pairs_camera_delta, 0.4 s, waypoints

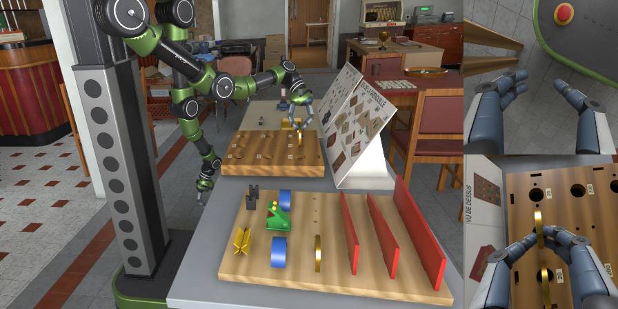R 265 -111 1243, -9 98 -17, -98 -6 19, 4, tips 0 -12 145, 12 10 146, -12 10 147. L -108 262 1661, 26 93 25, -96 29 -7, 40, tips 0 29 146, 12 -28 147, -12 -28 147. Base. Camera 1284, -7 -91 -40

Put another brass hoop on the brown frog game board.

R: position x=+0 y=+10 z=+4 rotation rx=-0.2 ry=+0.1 rz=-0.3 grip=-4 thumb thumb_x=+0 thumb_y=+17 thumb_z=-8 index index_x=+0 index_y=-15 index_z=-7 middle middle_x=+0 middle_y=-17 middle_z=-8 | L: grip=+1 thumb thumb_x=+0 thumb_y=+0 thumb_z=+0 index index_x=+0 index_y=+0 index_z=+0 middle middle_x=+0 middle_y=+0 middle_z=+0 | base forward=+0 left=+0 turn_left=+0.0
